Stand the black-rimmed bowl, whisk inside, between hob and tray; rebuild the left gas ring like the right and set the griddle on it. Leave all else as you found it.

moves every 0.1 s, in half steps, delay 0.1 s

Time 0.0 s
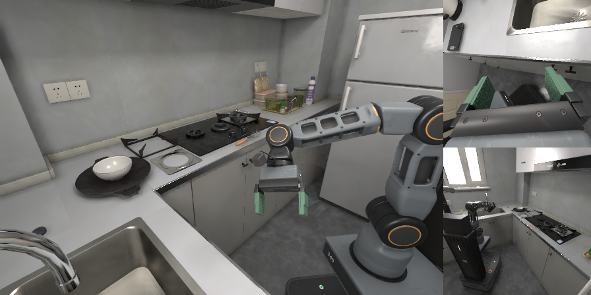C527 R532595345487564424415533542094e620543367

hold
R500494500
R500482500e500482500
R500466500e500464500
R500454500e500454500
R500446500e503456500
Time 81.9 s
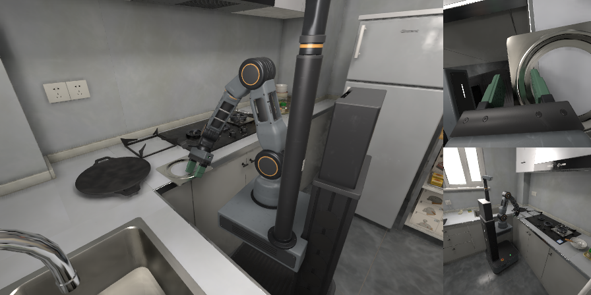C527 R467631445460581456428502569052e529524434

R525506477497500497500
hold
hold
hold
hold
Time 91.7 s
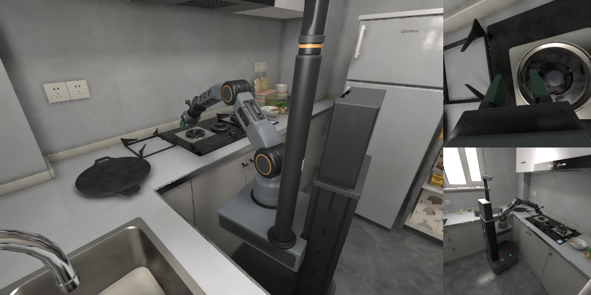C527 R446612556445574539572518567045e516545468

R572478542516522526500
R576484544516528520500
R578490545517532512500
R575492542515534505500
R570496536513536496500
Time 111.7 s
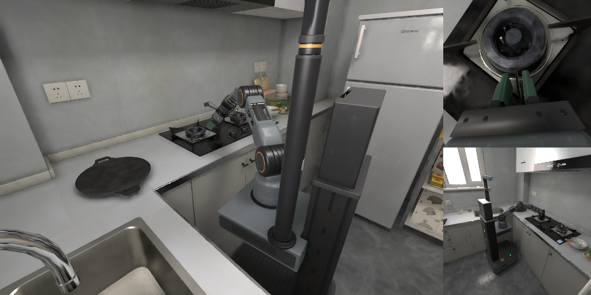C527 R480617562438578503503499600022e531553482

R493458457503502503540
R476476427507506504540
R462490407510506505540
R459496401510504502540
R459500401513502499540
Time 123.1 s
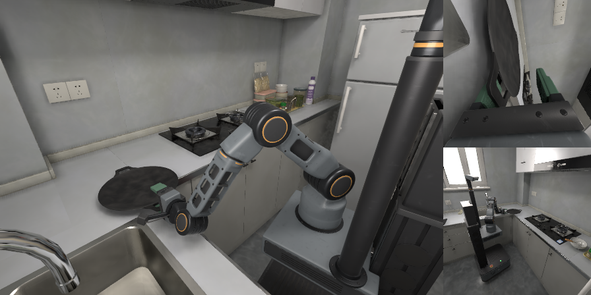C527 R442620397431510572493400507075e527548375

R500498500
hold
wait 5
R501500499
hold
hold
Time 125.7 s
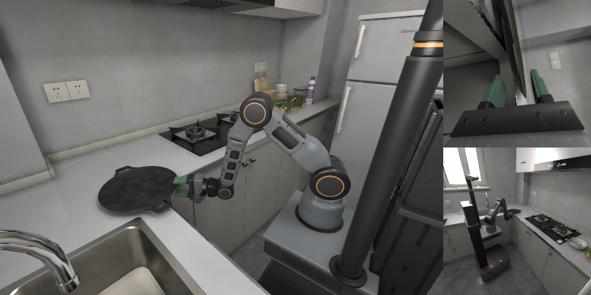C527 R449631423400500503500400501047e525551412

hold
hold
hold
R490500501
R479500501
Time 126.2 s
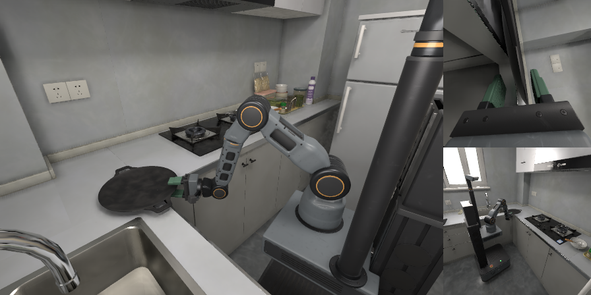C527 R446631423400500502500400501047e524552412

R473500501
R473498501
R476498501
R477498499
R484500501
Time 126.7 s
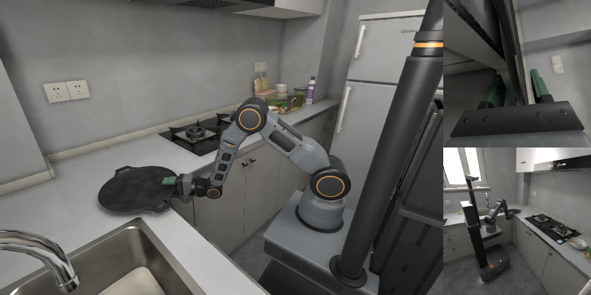C527 R439631424400500502500400501047e523553411

hold
R499500501
R500500500500500500460
R500498500500500500460
R500500500500500500460
hold
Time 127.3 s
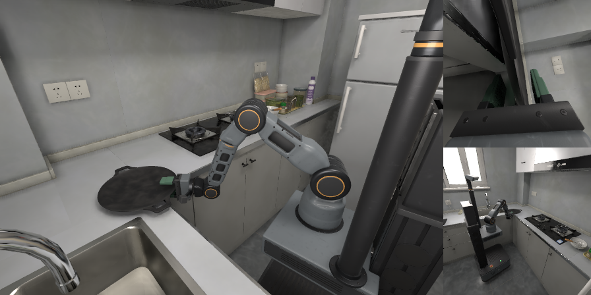C527 R438631424400500502500400501044e523554411

R499500501500500500460
R500500500500500500464
hold
hold
hold
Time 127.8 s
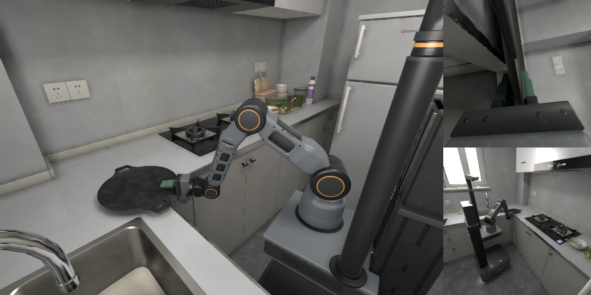C527 R438632424400502502498400500017e523553411

R499496501
hold
hold
hold
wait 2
R500480500
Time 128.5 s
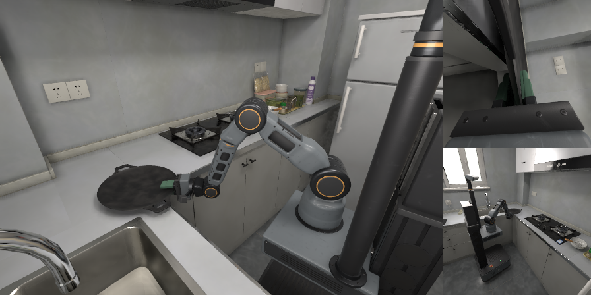C527 R438632424400503502497400500015e523553411

R500468500
R500456500
R500458500500500508500
R500458500501500510500
R500462500501500510500
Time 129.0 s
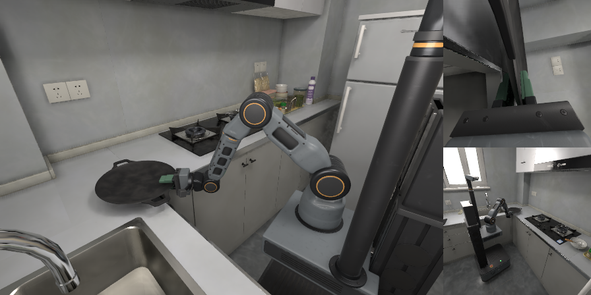C527 R438623424400502502498400500015e527547410

R500476500
hold
hold
R509488530500506506500
R516480561500510506500
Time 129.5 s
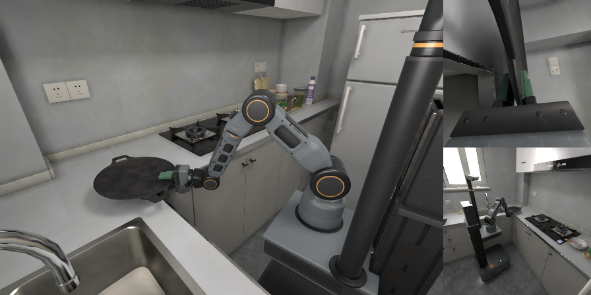C527 R438620425400502503498400500015e529546410

R524474587498514507500
R524474593498516507500
R525476597501516507500
R526480599501516507500
R526484599500516506500
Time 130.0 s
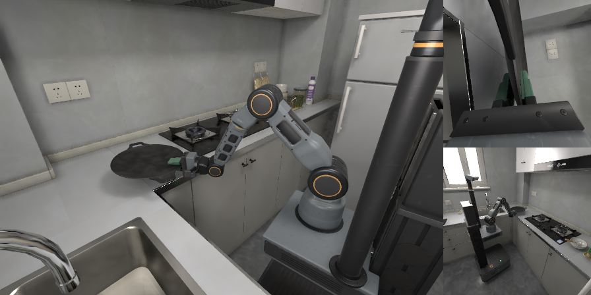C527 R445616450401501516499400501015e535544419

R526484596500516506500
R526484596501516504500
R526484599501516504500
R526486599500516506500
R528488597501516507500
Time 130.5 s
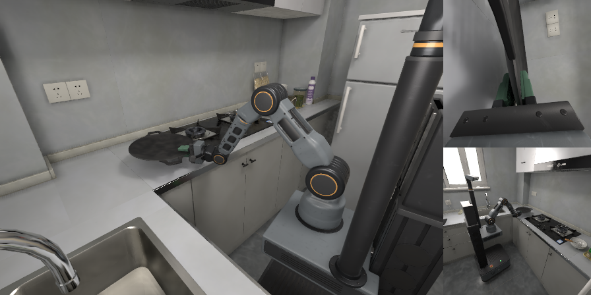C527 R451613476405503530497400502015e540544427

R528488597501516504500
R528486597501516504500
R528484597503516506500
R526488596503516506500
R526488596501516504500
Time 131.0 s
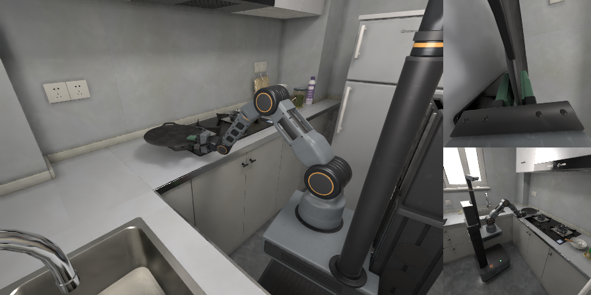C527 R458611501410504544497400503015e543548435

R528488597501516504500
R528488597503514506500
R526488596503514506500
R526490596503516506500
R529492596503516506500
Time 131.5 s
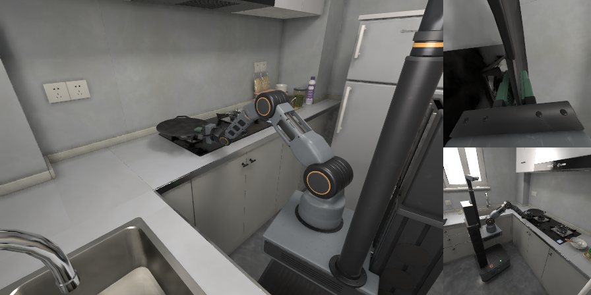C527 R465610527418506556496400505015e546555444

R529498596503516506500
R527502593504514504500
R520514574504512504500
R517522553504508504500
R509516527
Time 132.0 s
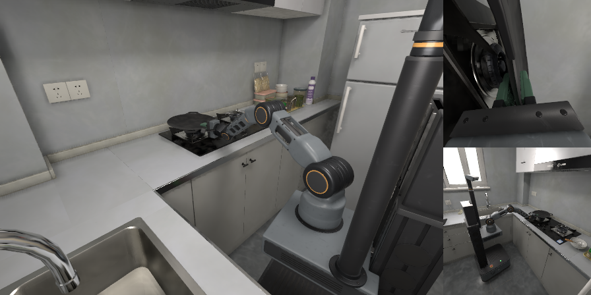C527 R472614549425506566496400505014e546566453

hold
hold
hold
hold
R499494499507500504500
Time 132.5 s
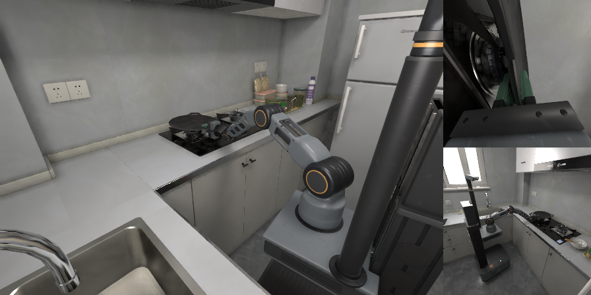C527 R472615550425506566496400505014e547568454

hold
hold
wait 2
R500492500
R500490500
hold
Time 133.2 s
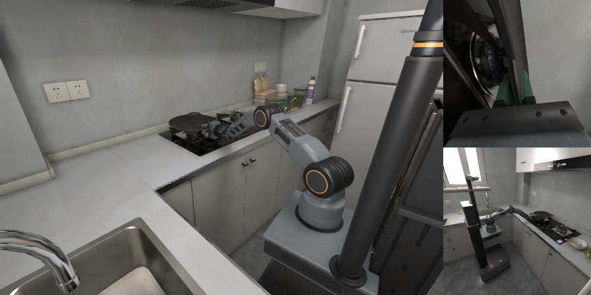C527 R472615550425506566496400504014e546568454

hold
hold
R506500500501500501500
R510506499500500500500
R511508500499500499500
R507508502500500500500
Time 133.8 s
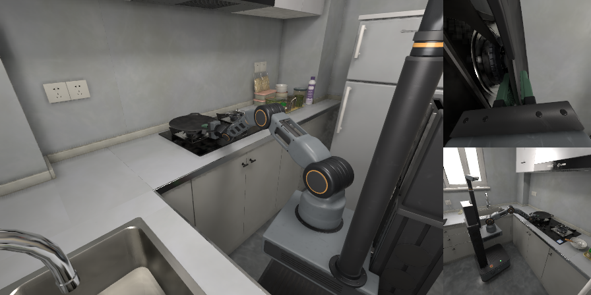C527 R473616550425509566494400506014e547567454

R503508500501500501500
R501508499
hold
R500500500
hold
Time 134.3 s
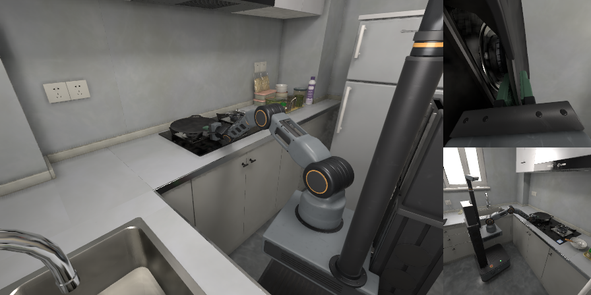C527 R474619550426511566492401507013e547568454

hold
R500500500499500499533
hold
hold
hold
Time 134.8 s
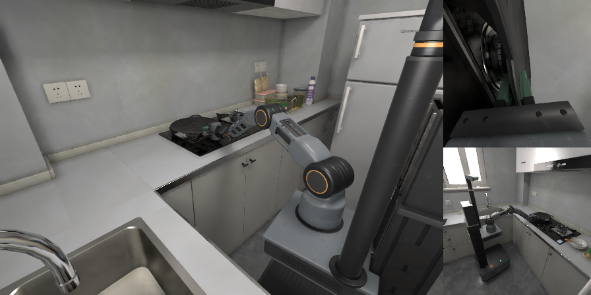C527 R474619550426514566489401509012e547568454

hold
hold
hold
hold
hold
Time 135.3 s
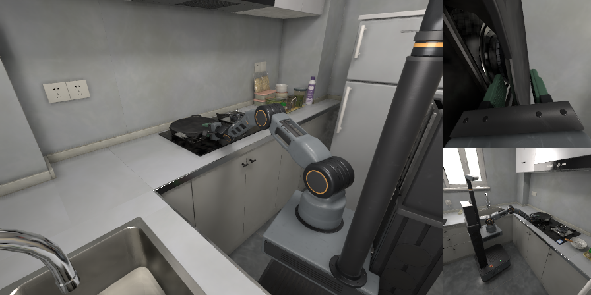C527 R474618550426512566491401508046e547568454

hold
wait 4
R500502500
R500504500
hold
hold
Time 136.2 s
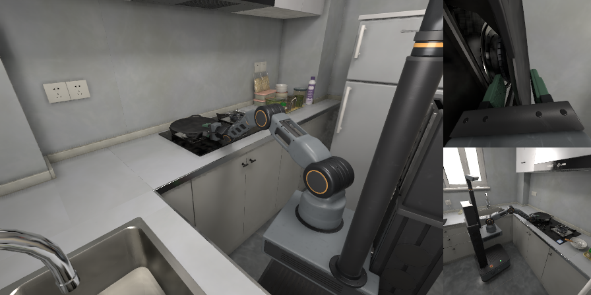C527 R474619550426512566491401508046e547568454

hold
R516498485
R532494470
R544490462
R544494462
R547494462
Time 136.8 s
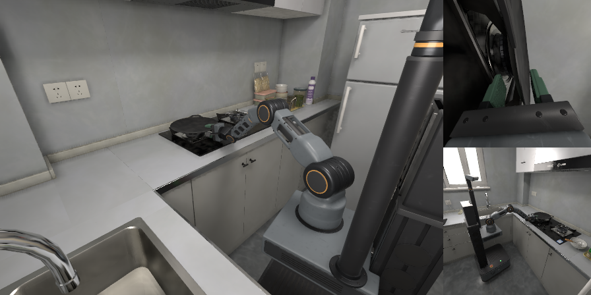C527 R480618544426512566491401508046e551559451

R547488462499500499500
R542470463492500491500
R538452467484500482500
R535440470480498478500
R532440473478498477500
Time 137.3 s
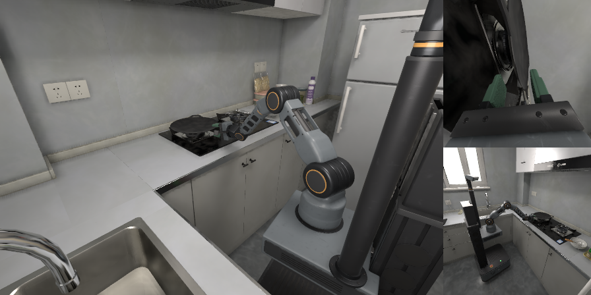C527 R491611534427523564483403515046e558544442

R525448477482500478500
R522458482486502483500
R513476491490500490500
R506490497496500496500
hold
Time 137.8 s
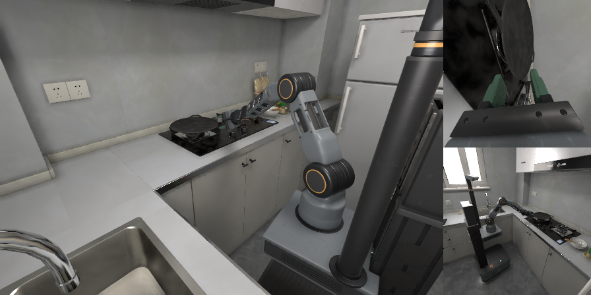C527 R497600530431541560469409527046e563536434

hold
hold
hold
hold
hold
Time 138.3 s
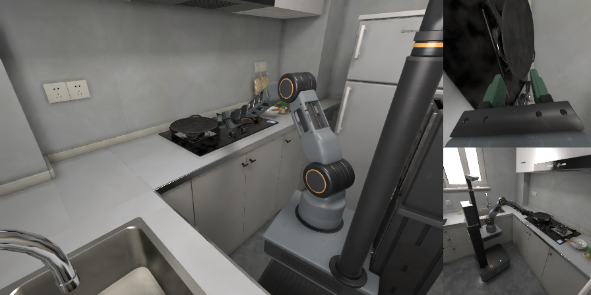C527 R497600530432541560469409527046e563536434

hold
hold
hold
hold
hold
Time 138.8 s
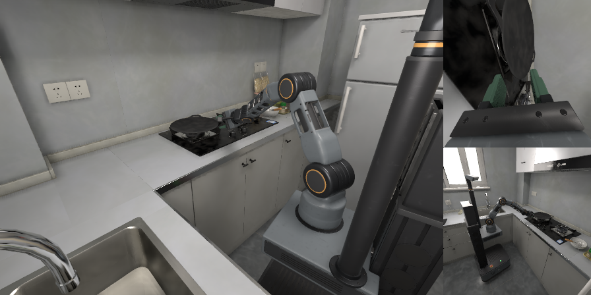C527 R497600530432541560469409527046e563536434

done
